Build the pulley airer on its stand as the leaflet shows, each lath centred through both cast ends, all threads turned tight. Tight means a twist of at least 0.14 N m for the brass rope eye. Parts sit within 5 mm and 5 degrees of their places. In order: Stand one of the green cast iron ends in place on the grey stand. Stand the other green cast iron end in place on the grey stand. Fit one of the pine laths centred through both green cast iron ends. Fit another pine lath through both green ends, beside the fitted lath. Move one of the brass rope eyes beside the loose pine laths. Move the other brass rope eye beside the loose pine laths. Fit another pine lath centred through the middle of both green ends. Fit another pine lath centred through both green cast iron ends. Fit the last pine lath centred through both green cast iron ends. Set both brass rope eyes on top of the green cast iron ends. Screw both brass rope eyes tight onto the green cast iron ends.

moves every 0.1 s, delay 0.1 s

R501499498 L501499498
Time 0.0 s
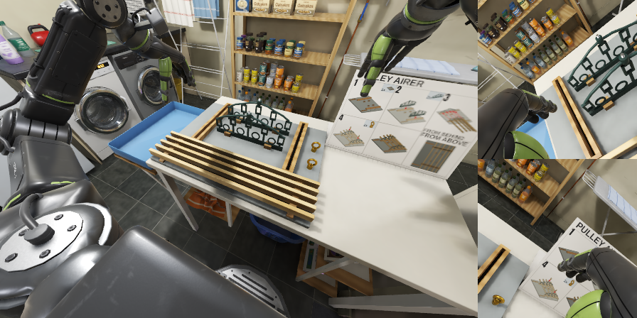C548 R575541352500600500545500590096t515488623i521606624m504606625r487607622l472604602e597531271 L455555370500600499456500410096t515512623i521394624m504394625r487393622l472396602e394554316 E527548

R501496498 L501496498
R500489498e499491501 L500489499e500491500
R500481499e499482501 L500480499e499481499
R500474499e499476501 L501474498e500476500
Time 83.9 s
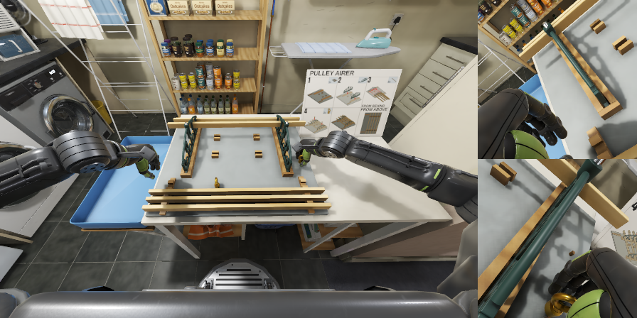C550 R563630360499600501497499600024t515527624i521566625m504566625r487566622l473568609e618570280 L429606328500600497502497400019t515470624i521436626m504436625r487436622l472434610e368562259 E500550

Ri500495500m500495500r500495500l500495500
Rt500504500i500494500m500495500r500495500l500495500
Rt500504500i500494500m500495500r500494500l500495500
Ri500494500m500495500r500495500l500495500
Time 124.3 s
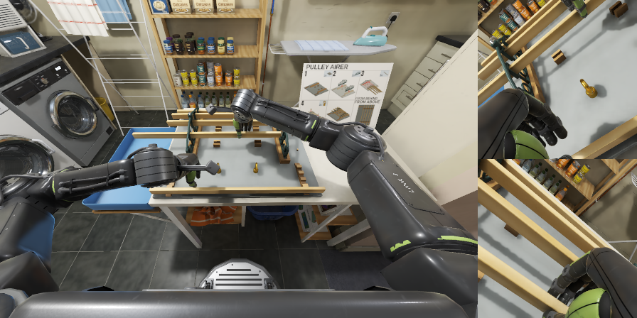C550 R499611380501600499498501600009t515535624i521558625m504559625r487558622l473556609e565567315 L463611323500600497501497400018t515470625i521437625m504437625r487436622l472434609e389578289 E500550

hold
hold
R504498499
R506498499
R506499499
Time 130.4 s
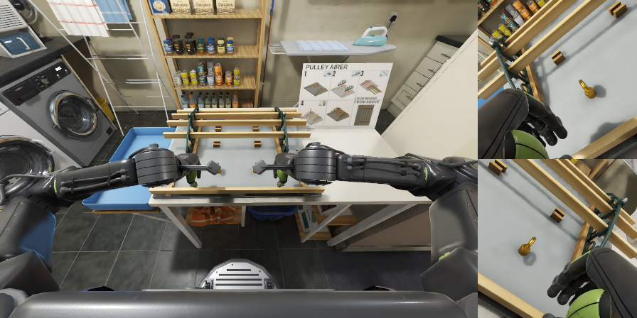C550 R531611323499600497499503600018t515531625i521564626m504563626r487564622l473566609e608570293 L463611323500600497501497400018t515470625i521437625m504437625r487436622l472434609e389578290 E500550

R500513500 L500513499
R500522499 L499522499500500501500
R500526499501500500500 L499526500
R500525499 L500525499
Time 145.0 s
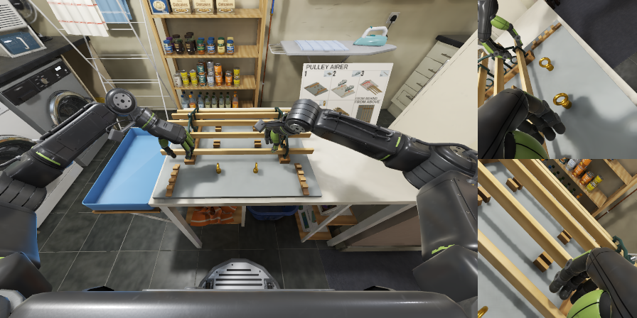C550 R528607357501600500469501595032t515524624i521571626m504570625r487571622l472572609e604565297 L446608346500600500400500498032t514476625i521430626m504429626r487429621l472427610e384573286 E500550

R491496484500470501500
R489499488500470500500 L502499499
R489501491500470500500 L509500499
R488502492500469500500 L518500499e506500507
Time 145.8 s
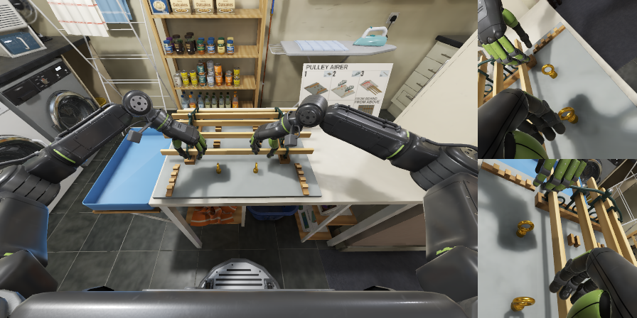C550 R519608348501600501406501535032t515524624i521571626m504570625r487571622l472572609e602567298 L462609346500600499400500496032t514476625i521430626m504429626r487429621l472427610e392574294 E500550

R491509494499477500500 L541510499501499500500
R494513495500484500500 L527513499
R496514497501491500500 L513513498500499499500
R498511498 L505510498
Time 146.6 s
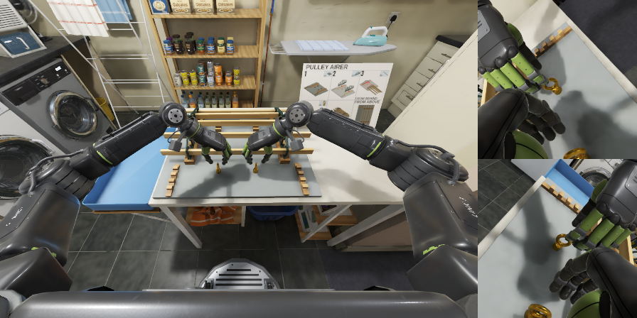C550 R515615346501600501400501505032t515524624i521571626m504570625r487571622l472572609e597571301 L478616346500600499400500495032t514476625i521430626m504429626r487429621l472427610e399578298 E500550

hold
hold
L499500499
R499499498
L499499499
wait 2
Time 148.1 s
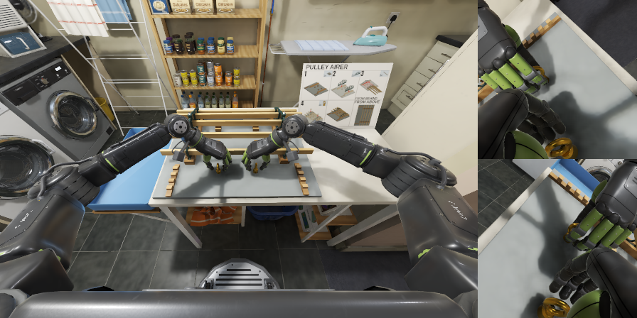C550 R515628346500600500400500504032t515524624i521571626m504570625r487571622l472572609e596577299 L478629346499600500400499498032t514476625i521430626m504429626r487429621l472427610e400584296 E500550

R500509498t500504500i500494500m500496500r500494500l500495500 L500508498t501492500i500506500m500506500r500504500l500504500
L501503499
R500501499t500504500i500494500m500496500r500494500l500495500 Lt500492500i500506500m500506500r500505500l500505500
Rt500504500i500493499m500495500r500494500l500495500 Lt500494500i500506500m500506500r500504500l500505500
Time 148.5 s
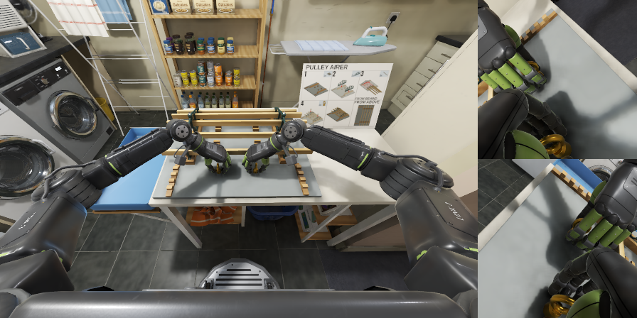C550 R515630346499600500400499504024t515528624i521566626m504566625r487565622l472568609e596578299 L478631346499600500400499498020t515470625i521435626m504435626r487433621l472431610e401585296 E500550

Ri500493499r500494500l500495500 L500500499t500494500i500506500m500506500r500504500l500506500
Rt500503500m500495500r500494500l500495500 Lt500493499i500507499m500506499r500504500l500506500
Rt500504500i500496500m500495500r500494500l500495500 Lt500496498i500502499m500501499r500507500l500508500
Ri500496500m500495500r500494500l500495500 Lt501490497i500504499m500502499r500509500l500507500
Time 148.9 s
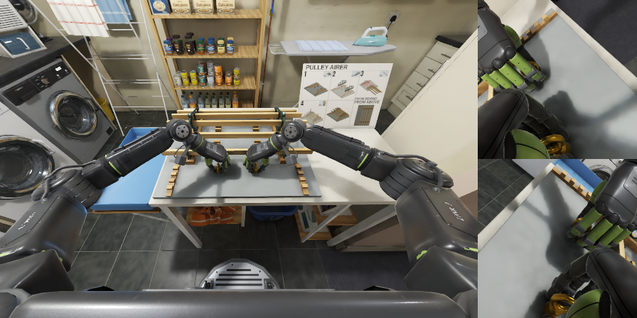C550 R515630347499600500400499504015t515530624i521560625m504561625r487558622l472562609e596578299 L478631346499600500400499498013t515468625i521440626m504440626r487439621l472438610e401585297 E500550

Rt500499500i500501500m500495500r500494500l500495500 Lt501485495i500506498m501503498
Rt500505498i500499499m500500499r500499499 Lt502483494i500508497m501505498
Rt501511497i499497499m500499499 Lt501484495
Rt501516495i499493498m500498498 Lt501488496
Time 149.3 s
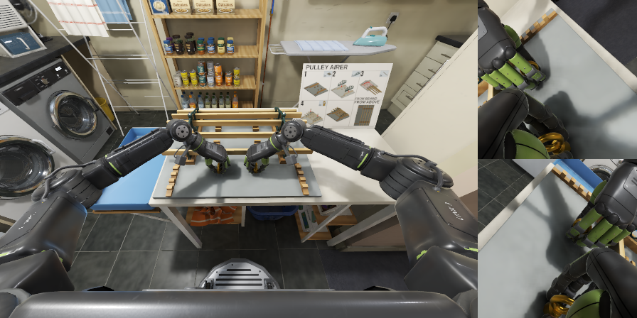C550 R515630347500600500400500504013t515531624i521559625m504560625r487554621l472557609e596578299 L478631346499600500400499498011t515465624i522440625m504439626r487446621l472443610e401585296 E500550

Rt501514496 Lt501490497i499506498m500505498
Ri500493498m500495499
hold
Rt501512497
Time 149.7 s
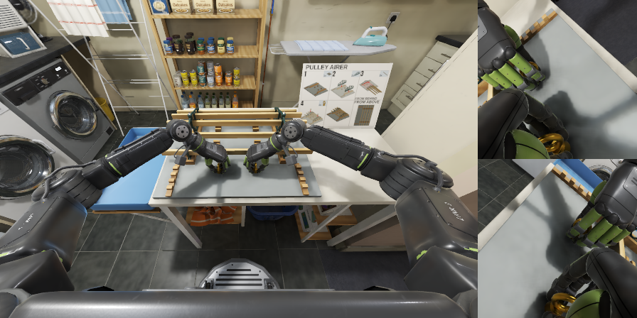C550 R515630346499600500400499504011t515533624i521558625m504560625r487555621l472557609e596578299 L478631346499600500400499498011t515466624i521440625m504439625r487446621l472443610e401585296 E500550

hold
hold
R501500499 L500498500
R500496499 L500495499
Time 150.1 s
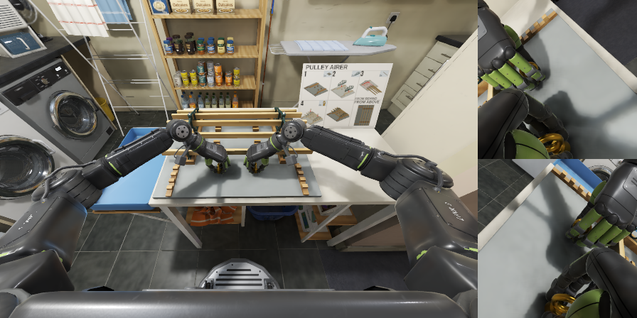C550 R515630346499600501400499504011t515533624i521558625m504560626r487555621l472557609e596578299 L478631346499600500400499498011t515466624i521440625m504439625r487446621l472443610e401585296 E500550

R500490499 L500489499
R500482499t500509497i499494498 L500482499
R500477499t500507498i499495498m501496497 L500477499500499500500
R500477499500504500500 L500476499500496500500e496488503
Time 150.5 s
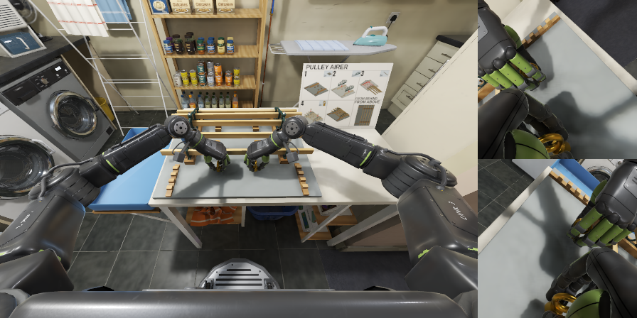C550 R515624346499600500400499504011t515533624i521558625m504560626r487555621l472557609e597576299 L478625346499600500400499497011t515466624i521440625m504439625r487446621l472443610e400582297 E500550

R501477499500509500500t501508498 L500477499500491500500t501488496i499507498
R504471500500516500500t501510497 L497471500500484500500t501486496i499508498m500506498
R507465502500522500500t501512497i500494498m500495499 L493464502500477500500
R515463505500527500500e516479493 L485463505500471500500i500509497
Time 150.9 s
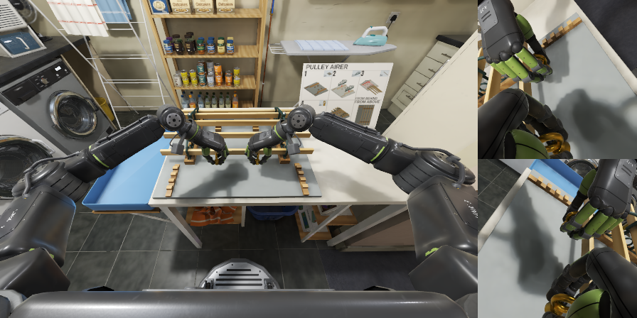C550 R516612347500600500404500526012t515533624i521558625m504560625r487555621l472557609e601570298 L476613347499600500403499475011t515465624i521440626m504439626r487446621l472443610e396576296 E500550

R521466508500530500500t501512496i500493498m500495498e517478491 L479467507500469500500
R526470510500532500500 L474471509500468499500
R528473512500532500500 L473473511500467500500
R528477516500532500500 L473477515500467500500
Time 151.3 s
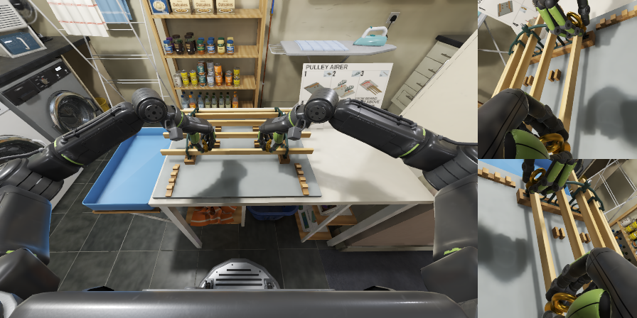C550 R525601351500600501421499562011t515534624i522558625m504560625r487555621l472557609e607563295 L467602350500600500421500438011t515466625i522440625m503439626r487446621l472443610e390571293 E500550

R526481520499532500500 L474480520500467500500
R525485525500532500500 L475485524500466500500
R524488528500532500500 L476488527500467500500
R523490528500531500500 L477490528500468500500
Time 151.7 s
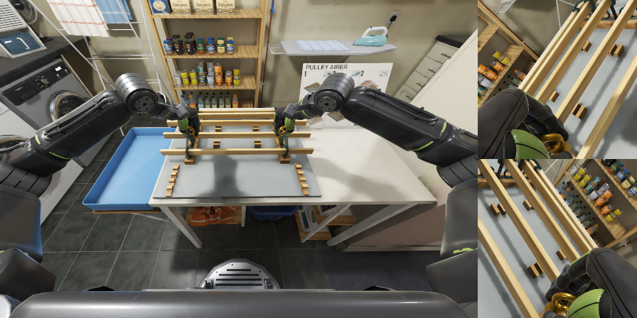C550 R538593362499600500464500593011t515534624i522558625m504560625r487555621l472557609e608558294 L455594361500600499466500406011t515466625i522440625m503439626r487446621l472443610e389566293 E500550

R521491525500528500500e491491509 L479491525500471500500e510492511
R516492519500521500500 L484493519501477501500e508492509
R511494512500514500500 L489495512501485501500
R505497505501507499500 L495497505500493501500
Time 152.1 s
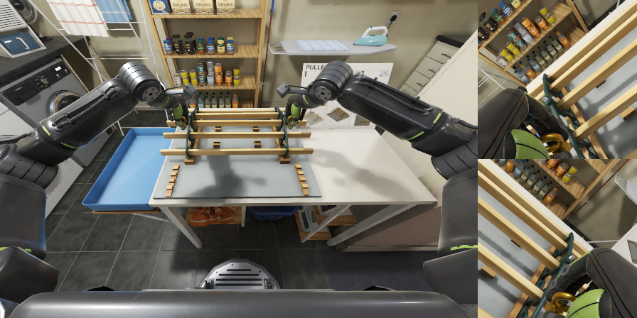C550 R545590371498600500496500600011t515534624i522558625m504561625r487555621l472557609e605556297 L448591370500600500500500400011t515466625i522440625m503439626r487446621l472443610e392564296 E500550

L499498500500498500500
hold
R500499498500500500500
L500499499
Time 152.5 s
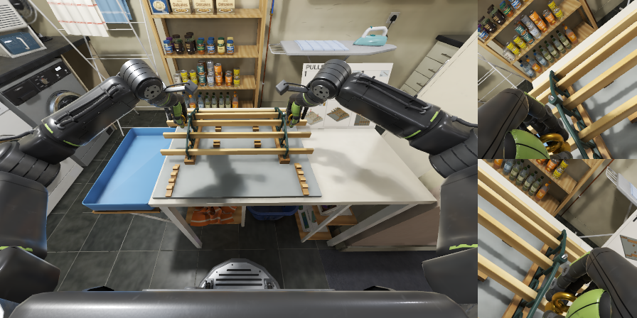C550 R546590371499600501498499600010t515534624i522558625m504561625r487555621l472557609e605555297 L447591371500600500502500400011t515466625i522440625m503439626r487446621l472443610e392563297 E500550

R500499499 B507500500
B519500500
B532500500
Rt501510497i499493497m501494497 B540500500
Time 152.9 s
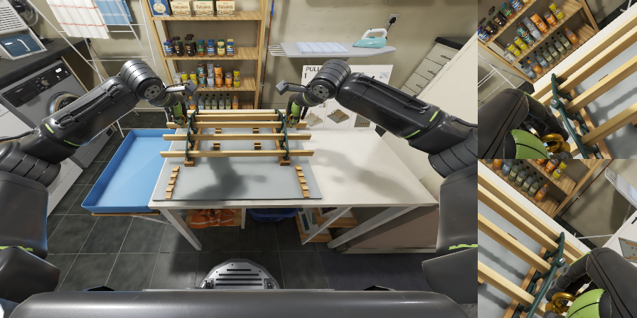C550 R546590372499600501498499600010t515534624i522558625m504561625r487555621l472557609e605556300 L447590372500600500502500400011t515466625i522440625m503439626r487446621l472443610e392564299 E500550

B544500499
B542500499
B535500500
B524500500
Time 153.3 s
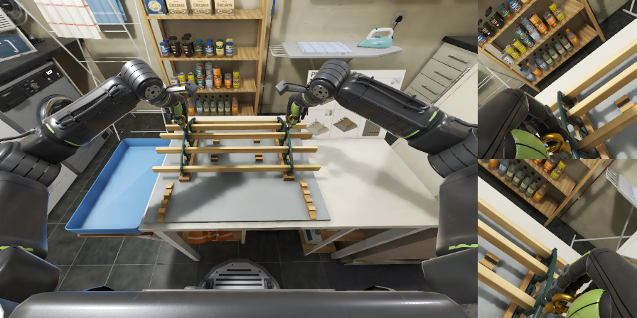C551 R545591371499600500498500600011t515533624i522557625m504560625r487555621l472557609e605555295 L447592370500600499501499400011t515466625i522440625m503439626r487446621l472443610e392563295 E500550

hold
hold
hold
hold
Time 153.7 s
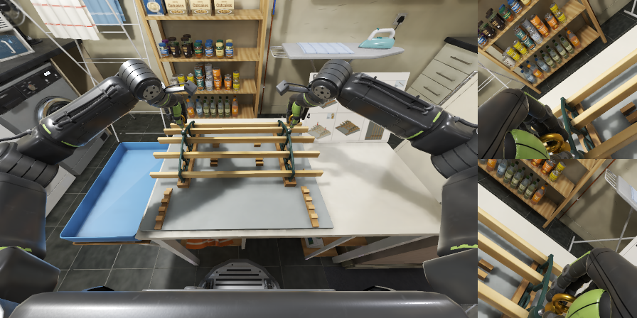C550 R546590371499600501498499600011t515533624i522557625m504560625r487555621l472557609e606555297 L447590370500600500501500400011t515466625i522440625m503439626r487446621l472443610e392563297 E500550

hold
hold
hold
hold
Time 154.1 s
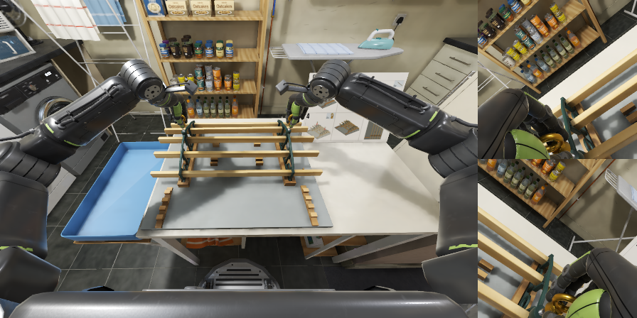C550 R545591371499600500498500600011t515533624i522557625m504560625r487555621l472557609e605556297 L447591371500600500501500400011t515466625i522440625m503439626r487446621l472443610e392563296 E500550

Lm501507497
hold
R500499499 L500499499
R499501499 L500501499
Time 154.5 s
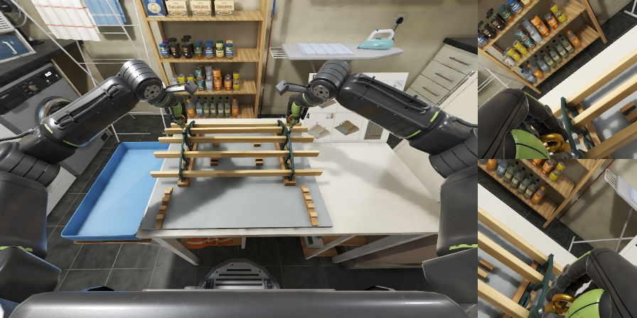C550 R546590371499600501498499600011t515533624i522557625m504560625r487555621l472557609e605556297 L447591371500600500502500400011t515466625i522441625m504439626r487446621l472443610e392563297 E500550

R499502499501500501500 L499503498501499500500
R499502498502500501500 L498504496502499501500
R499502498502500501500 L498503495502499501500
R499501498 L499501497
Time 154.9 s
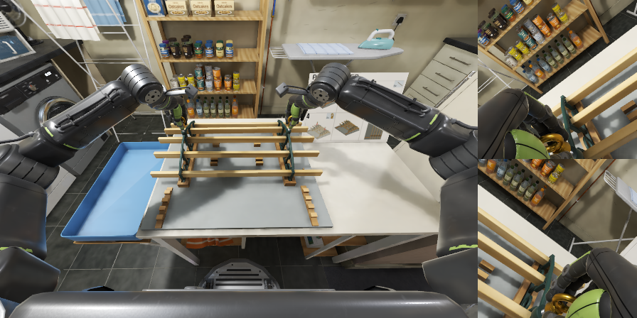C550 R545592371498600502498498600011t515533624i522557625m504560625r487555621l472557609e606557297 L447593370499600502503502400011t515466625i522441625m504439626r487446621l472443610e391565296 E500550

R499500499501500500500
R500499499
hold
hold
R500500499501499500500 L500500499500499500500
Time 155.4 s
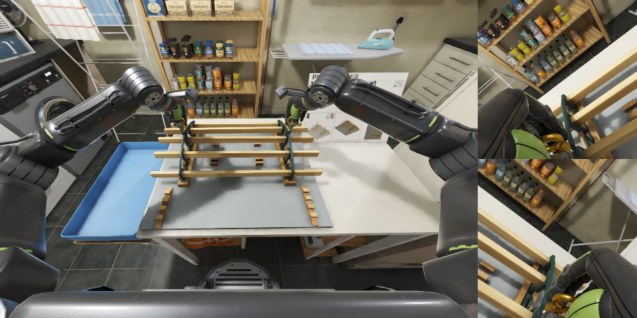C550 R545592371498600503498497600011t515533624i522557625m504560625r487555621l472557609e606557296 L447593370499600502503502400011t515466625i522441625m504439626r487446621l472443610e391565296 E500550

R499501499 L500501499499498499500
R500503499501499500500 L500502499
R500503499 L500503499
R500503499 L500503499
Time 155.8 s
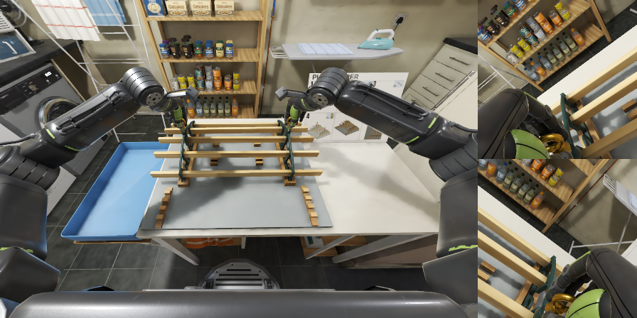C550 R545593371498600504496496600011t515533624i522557625m504560625r487555621l472557609e606558296 L447594370500600501505501400011t515466625i522441625m504439626r487446621l472443610e391565296 E500550

R500503499 L500503499
R500503499 L500503499
R500502499 L500503499
R500501499
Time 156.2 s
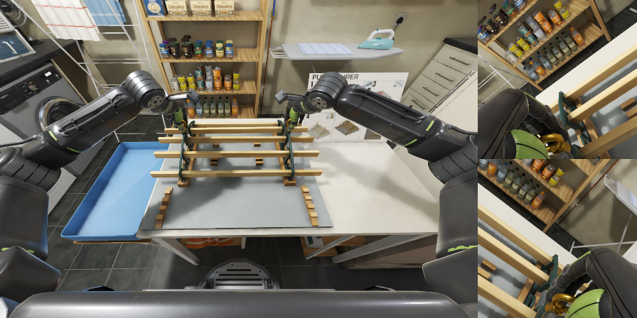C550 R545595371498600505496495600010t515533624i522557624m504560625r487555621l472557609e606559296 L447596370500600501505501400011t515466625i522441625m504439626r487446621l472443610e391566296 E500550

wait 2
Lt502486495
R500499499500501500500 L500500499500501500500
R500499500498508499500 L500500498500510500500
R499500501496516498500 L500500498499520501500
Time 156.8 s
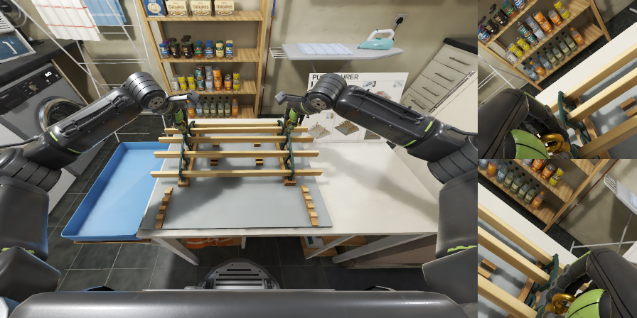C550 R545595371498600504498496600010t515533624i521557624m504560625r487555621l472557609e605559297 L447597370500600501502501400011t516466624i522441625m504439625r487446621l472443610e390566295 E500550

R499500501497525498500 L499500498498530501500
R500499500499531499500 L499500498499538500500
R501499500500533500500e477498516 L499499498500542499500
R501499500500534500500 L498499498500542500500t498488496
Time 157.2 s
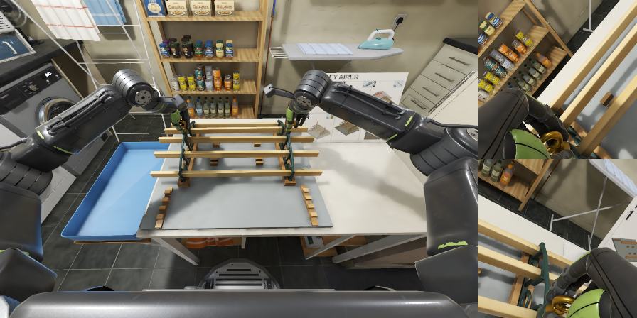C550 R545595372500600501536499593010t515533624i521556624m504560625r487555621l472557609e597558303 L447597369499600499456499410009t518465624i522441625m504440625r487446621l472443610e388566292 E500550

R501499500500534500500 L498499498500542500500
R501499499500534500500e472498515 L499499498500543500500
R501499499500534500500e472490514 L499499498500543500500
R501499499500534500500e473481513 L499499498500542500500
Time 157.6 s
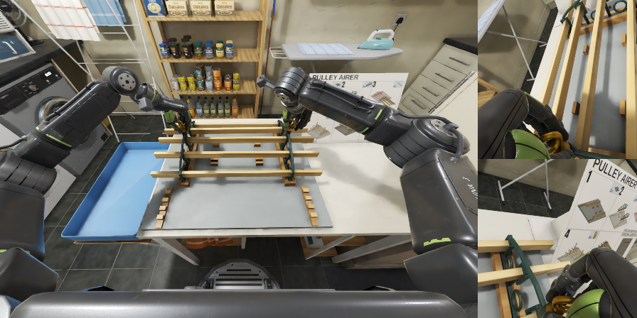C550 R545596372499600501577500564010t515533624i521556624m505560625r487555621l472557609e586556309 L446597369499600499412499453009t518465624i522441625m504440625r487446621l472443610e393567296 E500550

R502499498501534500500 L499499499500542500500
R502499498501534499500t502509498i499497499m500495499 L500499499500542500500t498490497i499506498m501505498
R502499498500529500500t501503499i500499499m500498499 L500499499500537501500t499496499i500502499m500502499
R501499498500523500500t500499500i500501500m500501500r500501500l500501500e478470504 L500499499500529501500t500501500i500499500m500499500r500499500l500499500
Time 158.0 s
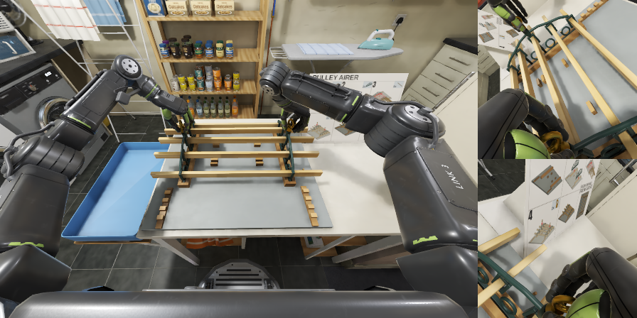C550 R546596372500600501598499520011t515533624i521557624m504561625r487555621l472557609e575552313 L445597369500600499401500511010t518465624i522441625m504440625r487446621l472443610e406563306 E500550

R501499497500513500500t500497500i500502500m500503500r500503500l500503500 L501499498500517501500t500503500i500497500m500497500r500497500l500497500
R500497497t499495500i500504500m500505500r500506500l500506500e494488500 L501498498t499505500i500495500m500495500r500494500l500494500
R499494498500497501500t500490500i500512501m500510500r500510500l500515500e499489499 L501494499501497501500t498512500i500489500m500491500r500484500l500488500
R499490499500492500500t500492500i500514500m500508500r501509500e501486498 L501491499501492500500t498511500m500490500
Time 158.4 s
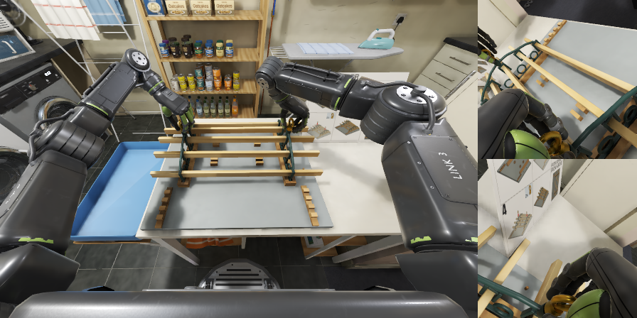C550 R546595372501600501600499504019t515529624i522561624m504565625r487559621l472561609e572543313 L445596369499600499405499532018t518469624i522437625m504435625r487441621l472439610e411561309 E500550

R500489498500485500500i499510500r500510500l500510500e508482495 L501489498500485500500t498507500i499494500m500494500l501492500
R500488499500477500500i499503500r500508500e516483492 L501488499500477500500m500498500l500494500
R501488499500466500500e525485489 L501488499500466500500t499500500m500501500r500499500
R501489498499457500500e534489485 L501488498501456500500
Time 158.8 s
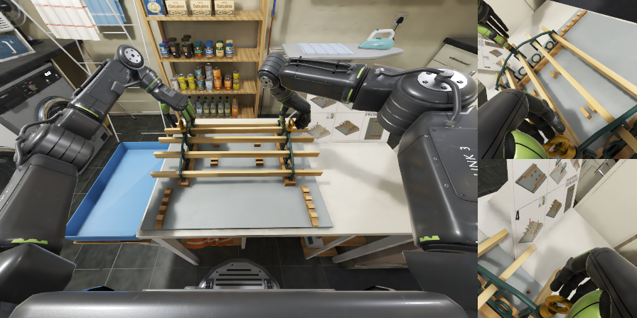C550 R545591372500600501595499531035t515522624i521572625m504571625r487571621l472573609e579535310 L446592369499600499400499505035t516478624i521429625m504428625r487429621l473428610e402562304 E500550

R500488497499451500500e540496482 L502488498501450500500
R499488498500448500500 L503488499501448499500
R501489498500448501500 L503489500501449499500
R501490498500449501500 L502489500500449499500e488490490
